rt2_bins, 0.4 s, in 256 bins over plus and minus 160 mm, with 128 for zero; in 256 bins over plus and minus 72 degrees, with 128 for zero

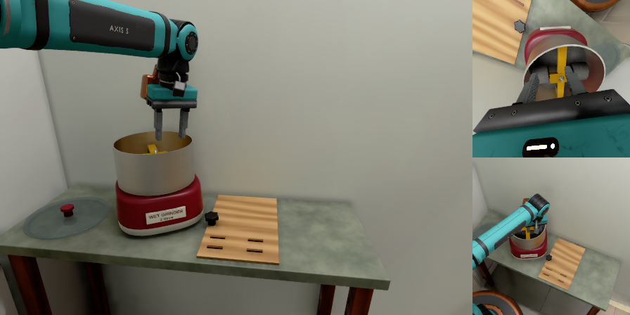R 556 -41 256, 1 13 -99, -76 64 8, 52. Camera -68 -393 460, 90 26 -35, 28 -96 1

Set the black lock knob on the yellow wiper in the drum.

0 129 70 97 146 117 155 135
